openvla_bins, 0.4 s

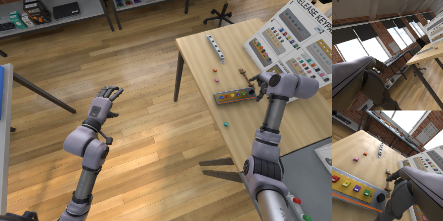R 441 -107 711, 0 36 93, -1 -93 36, 69, tips 15 -12 123, 25 101 126, 5 44 74, -11 40 66, -27 38 59. L -212 -34 630, 22 -27 94, -20 93 32, 96, tips 15 12 123, 26 -105 124, 5 -106 125, -16 -106 122, -40 -102 103. Base. Camera 683, 0 -36 -93

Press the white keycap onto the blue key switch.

142 133 125 128 138 154 137 128 141 129 127 118 129 128 128 128 128 128 128 128 128 128 128 128 128 128 128 128 255 128 128 128 128 128 128 128 128 128 128 128 128 128 128 128 128 128 128
